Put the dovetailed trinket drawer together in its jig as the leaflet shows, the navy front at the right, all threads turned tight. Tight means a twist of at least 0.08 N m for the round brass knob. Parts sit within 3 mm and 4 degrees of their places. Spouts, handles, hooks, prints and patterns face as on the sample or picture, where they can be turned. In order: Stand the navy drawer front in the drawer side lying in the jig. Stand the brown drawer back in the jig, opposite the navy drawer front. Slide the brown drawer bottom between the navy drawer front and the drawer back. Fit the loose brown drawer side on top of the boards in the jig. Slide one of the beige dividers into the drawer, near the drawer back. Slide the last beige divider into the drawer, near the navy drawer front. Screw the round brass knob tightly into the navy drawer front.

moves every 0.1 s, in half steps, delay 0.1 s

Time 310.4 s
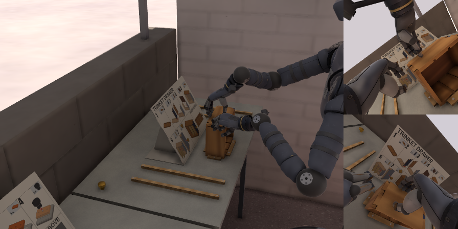C526 R541683625502600499406502535044t516518624i521576626m505576626r488577622l472579609e614663673 L542689598460585535569553451026t515474624i524432625m506433626r490460566l479460559e604681495

hold
hold
hold
R512502531e514500531
R523504562
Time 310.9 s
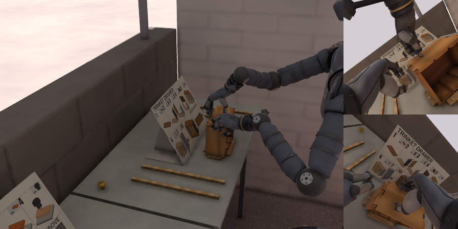C526 R541683626501600499406502535044t516518624i521576626m505576626r488577622l472579609e614663673 L542689598460585536569553451026t515474624i524432625m506433626r490460566l479460559e604681495

R529506574
R527506570
R518504549 L500500500
R509504524
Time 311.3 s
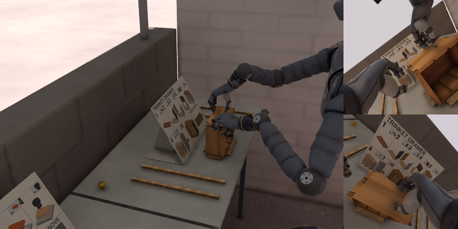C526 R548684642501600499406501535044t515518624i521576626m505576626r488577622l472579609e624665687 L542689599460585535569553451026t515474624i524432625m506433626r490460566l479460559e604681495

R504510508
R500516503
R502518501
R502524501m499500500
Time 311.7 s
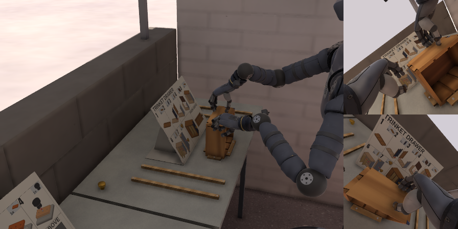C526 R548685643500600499406501535043t516518624i520576625m504576625r488577622l472579609e625665688 L542689598460585536569553451026t515474624i524432625m506433626r490460566l479460559e604681495

R500528497i501500500
R500534497t499499501
R501536498
hold
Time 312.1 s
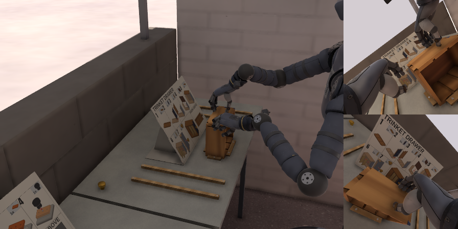C526 R548686643499600499407499536043t515518624i520576625m504576625r488577622l472579609e626666688 L542689598460584536569553451026t515474624i524432625m506433626r490460566l479460559e604681495

R498536493
R496536489
R496536485i502501501
R494536481t502499501m501501500
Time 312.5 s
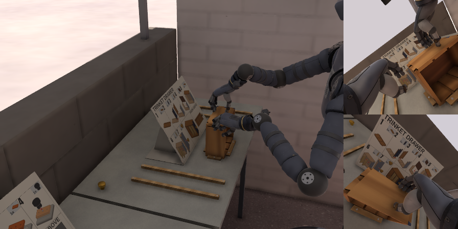C526 R547685643500600499407500536043t512518624i520576625m503575625r488577622l472579609e625666687 L542689598460584535569553451026t515474624i524432625m506433626r490460566l479460559e604681495

R494536478t504499501
R494536478t507500501
Rt509500501
R498536489t511500501
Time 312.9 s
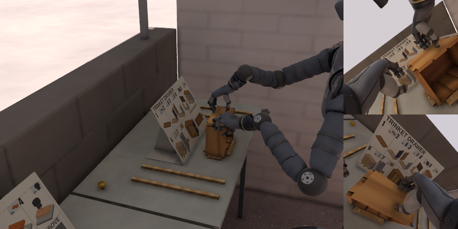C526 R546685640499600499407500536044t509517624i521575625m504576625r488577622l472579609e623666685 L542689599460584535569553451026t515474624i524432625m506433626r490460566l479460559e604681495

Rt511500500
Rt512501500i501502501
hold
Rt509501500
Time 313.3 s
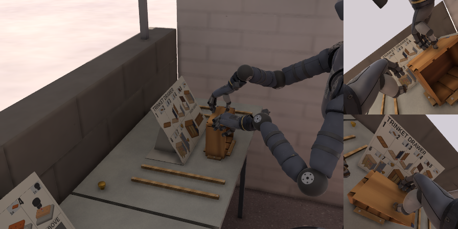C526 R546685640499600499407499536045t515517624i521576625m504576625r488577622l472579609e623666685 L542689598460584535569553451026t515474624i524432625m506433626r490460566l479460559e604681495

hold
Rt505501501
hold
Rt503501501
Rt502501501
Rt501501500
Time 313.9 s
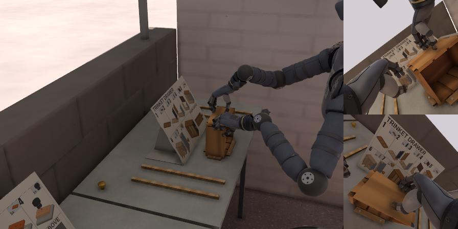C526 R546685640499600499407500536044t518517624i521576625m504576625r488577622l472579609e623666685 L542689598460584535569553451026t515474624i524432625m506433626r490460566l479460559e604681495

hold
Rt500501500
Rt499501500
L492504501
Rt498501500 L487506500
hold
Rt498501500
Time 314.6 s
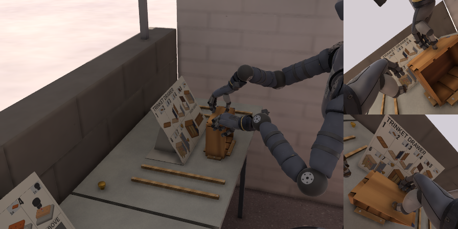C526 R546685639499600499407499536044t518517624i521576625m504576625r488577622l472579609e623666685 L542689598460584535569553451026t515474624i524432625m506433626r490460566l479460559e604681495

Rt498501500i502502500
L494504501
Rt498501500 Lt500502500i500499500m500498500
Rt498500501 L497496500494504508500t500503500i500498500m500497500
Ri501500501 L503482502486510519500
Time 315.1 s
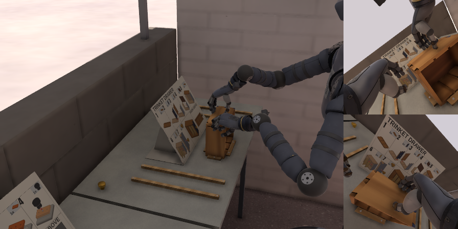C526 R546685639499600498407500536044t516518624i522577625m504576625r488577622l472579609e623666685 L542689598459584535568554450028t515475624i524432625m506432626r490460566l479460559e603681495

L506476502481514526500
L506476502480514527500
Ri500500501 L506476502480514527500
L507476500480514527500
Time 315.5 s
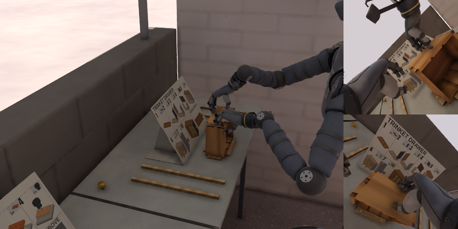C526 R546685639499600498407500536044t515518625i522577625m504577625r488577622l472579609e623666685 L544683598446579528551558436031t515477624i524430625m507430626r490460566l479460559e601677492

L506476502481514528500
L506478502480514527500
Ri500499500 L506480502480514527500
Rt499499500 L508486503480516527500
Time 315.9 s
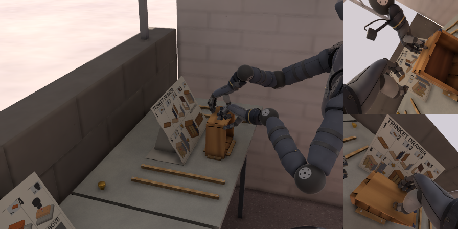C526 R546685639499600498407500536044t515518625i522577626m504577625r488577622l472579609e623666685 L546677598434571524533556424031t515477624i524430625m507430626r490460566l479460559e599674490

L509496504480516527500
L510504507481516526500e496484489
L510516510479516524500e497488490
L512526511479516524500e502496494
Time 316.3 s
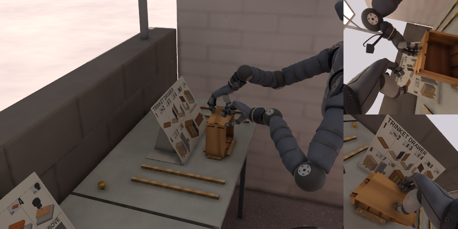C526 R546685639499600498407500535044t515517624i521576625m504577625r488577622l472579609e623666685 L548675598422559522512549414031t515477624i524430625m507430626r490460566l479460559e598670488

Ri500499500 L513536512479516524500e508502496
L515544514479516524500e510506497
L515546514479518524500
L515546514479518524500
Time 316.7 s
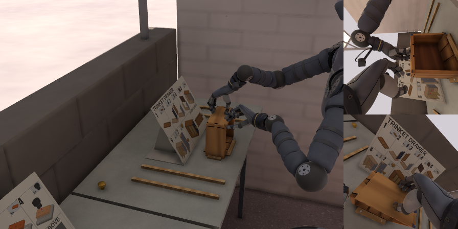C526 R546685639499600498406500535044t515517624i521576625m504577625r488577622l472579609e623666685 L553683601414545524490532406031t515477624i524430625m507430626r490460566l479460559e599670487

L515548514479516524500
L516548515478516523500
Ri499499501 L514546515478518523500
Rt500500501 L509546514479518524500
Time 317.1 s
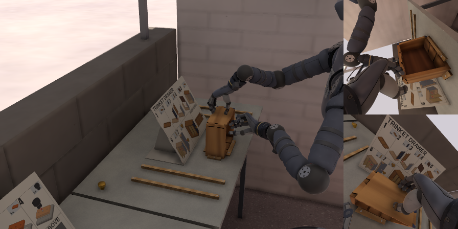C526 R546685639499600498406500535044t515517624i521576625m504577625r488577622l472579609e623666685 L557691603410533529475515404031t515477624i524430625m507430626r490460566l479460559e601672487

Rt500500501 L494538515484512518500
Rt501500500 L474526518491506508500
L462518517
L462514514
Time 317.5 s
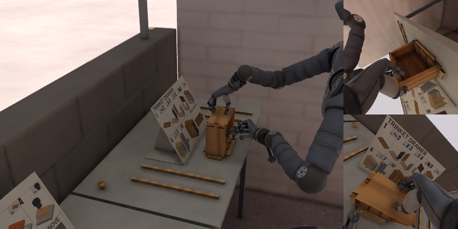C526 R546685639499600498406500535044t514518625i521577626m504577625r488577622l472579609e623666685 L556698607409524534465500406031t515477624i524430625m507430626r490460566l479460559e599673490

Ri500499500 L466510512
L468510513
L476508509
Rt502500500 L486506505
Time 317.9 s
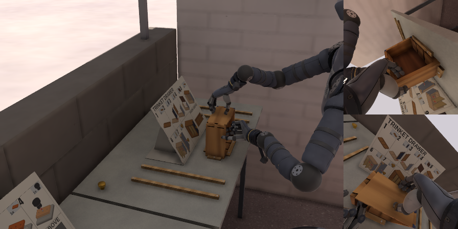C526 R546685639499600499406499535044t514517624i521576626m504577625r488577622l472579609e623666685 L549700609409524534465500406031t515477624i524430625m507430626r490460566l479460559e597674493

Ri500499500
hold
Rt502500501
hold
L496502502
Rt502500501 L498502503
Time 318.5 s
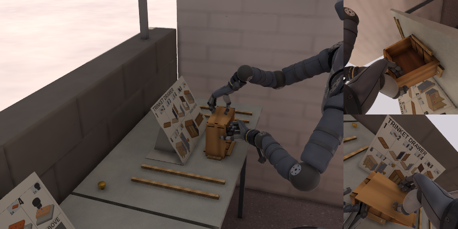C526 R546685639499600498406499535044t515517624i521576625m504577625r488577622l472579609e623666685 L548700610409524534465500406031t515477624i524430625m507430626r490460566l479460559e596674494

hold
hold
Ri500498501 Lt500498500i500502500m500503500
Rt502500501 Lt500495500i500505500m500506500
Lt500495500
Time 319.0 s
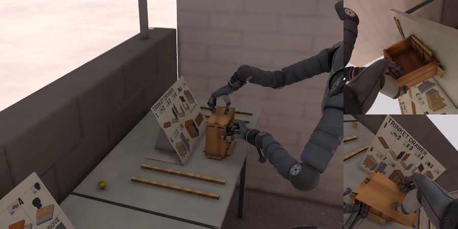C526 R546685639499600498406500535044t515517624i521576625m504577625r488577622l472579609e623666685 L548700610409524534465500406031t515476624i524431625m507430626r490460566l479460559e596674494

Lt500495500i500505500m500506500
Lt500496500i500505500m500506500
Lt500496500i500505500m500506500
Rt502500500i500498500 Lt500496500i500506500m500506499
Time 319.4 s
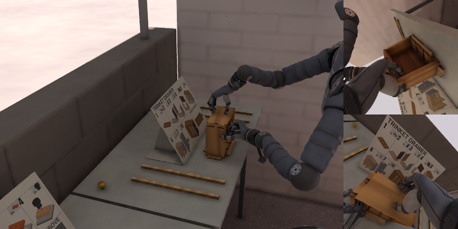C526 R546685639499600498406500535044t515517625i521576626m504577625r488577622l472579609e623666685 L548700610409524534465500406016t515470624i524438626m507439626r490460566l479460559e596674494

Lt500496500i500506500m500506499
Lt500496500i499506500m500501499
Ri499499499 Lt500496500i499500499
Lt500495498i499504498m499504498r500500499
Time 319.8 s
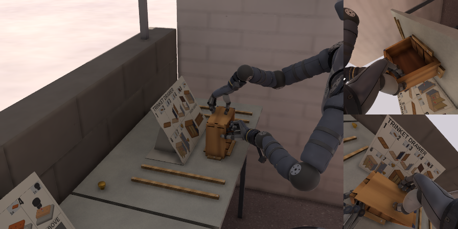C526 R546685639499600498406500535044t515517625i522576626m504577625r488577622l472579609e623666685 L549700610409524534465500406010t515467625i524442626m507442626r490460566l479460559e596674494

Rt502501500 Lt501487496i498508497m499509497r500500497l500500498
Ri499498500 Lt502481493i498513496m499512495
Lt502481493m499512495r500500497l501500497
Lr500500497
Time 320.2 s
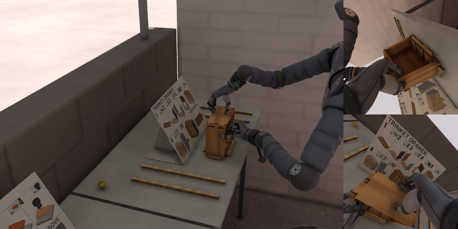C526 R546685639500600498406500535044t515517624i521577625m504576625r488577622l472579609e623666685 L548700610409524534465500406007t515465624i524443626m506443625r490460564l479460558e596674494

Ri499498501 Lr500500497l501500498
Rm499500501 Lr500500497l500500498
Lr500500497l500500498
R502532501
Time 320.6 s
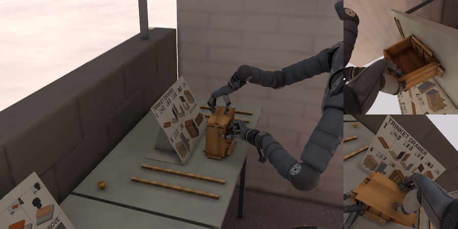C526 R546685639499600498406500535044t515517624i521576625m504576625r488577622l472579609e623666685 L548700610409524534465500406007t515465624i524443626m506443625r490460560l479460555e596674494

R502526501 Lt502480492i497512495r500499497l500499498
R500522503 L494502498
R502520501t502501500 L494502495
Rm501500500 L494502495r500499499l500499498
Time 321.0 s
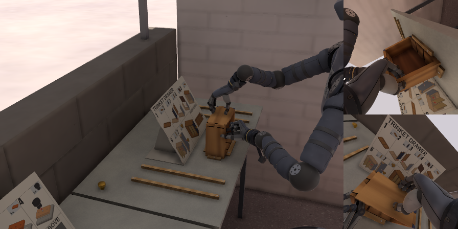C526 R546685639499600499406500535044t515517624i521576626m503576625r488577622l472579609e623666685 L548700610409524535464500407006t515464624i524443626m506443626r490459557l479459553e596674494

L492502494
L493502492
L493502492t501482493m500512494r499499499
R502522501i499498500
R502526501
